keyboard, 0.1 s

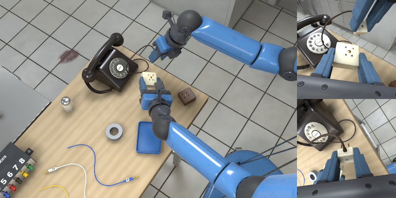R 0 982 650, -43 90 7, 80 35 49, 31. L -26 1006 563, -21 38 90, 95 29 9, 50. Camera 1104, -3 90 44, 100 3 0

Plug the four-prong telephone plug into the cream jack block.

R> d1 r9 s3 k6 e2 l2 x31 L> d2 w5 x10
